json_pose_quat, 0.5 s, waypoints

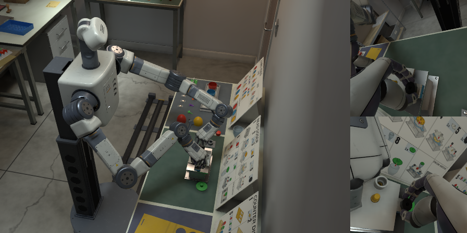R 565 -76 100, -1 1 -100, 96 -28 -1, 21, tips 13 29 124, 24 64 126, 6 64 125, -10 41 57, -21 40 52. L 567 59 100, 0 -1 -100, 75 66 -1, 20, tips 16 -28 124, 24 -64 125, 6 -64 125, -10 -41 57, -21 -41 52. Base. Camera 667 -1271 1405, -14 75 -64, 98 19 2
{"right": {"position": [0.565, -0.076, 0.100], "rotation": [0.005, -0.801, -0.599, 0.000], "gripper": 0.021, "thumb": [0.013, 0.029, 0.124], "index": [0.024, 0.064, 0.126], "middle": [0.006, 0.064, 0.125], "ring": [-0.010, 0.041, 0.057], "little": [-0.021, 0.040, 0.052]}, "left": {"position": [0.567, 0.059, 0.100], "rotation": [0.001, 0.414, 0.910, -0.005], "gripper": 0.020, "thumb": [0.016, -0.028, 0.124], "index": [0.024, -0.064, 0.125], "middle": [0.006, -0.064, 0.125], "ring": [-0.010, -0.041, 0.057], "little": [-0.021, -0.041, 0.052]}, "base": [0.000, 0.000, 0.000]}

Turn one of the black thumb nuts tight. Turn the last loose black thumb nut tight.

{"right": {"position": [0.566, -0.076, 0.101], "rotation": [0.000, -0.450, -0.893, 0.000], "gripper": 0.030, "thumb": [0.014, 0.024, 0.124], "index": [0.024, 0.070, 0.125], "middle": [0.006, 0.069, 0.124], "ring": [-0.010, 0.040, 0.058], "little": [-0.021, 0.039, 0.053]}, "left": {"position": [0.567, 0.060, 0.100], "rotation": [-0.001, -0.037, 0.999, 0.002], "gripper": 0.033, "thumb": [0.015, -0.023, 0.125], "index": [0.024, -0.070, 0.125], "middle": [0.006, -0.070, 0.125], "ring": [-0.010, -0.040, 0.061], "little": [-0.021, -0.040, 0.056]}}
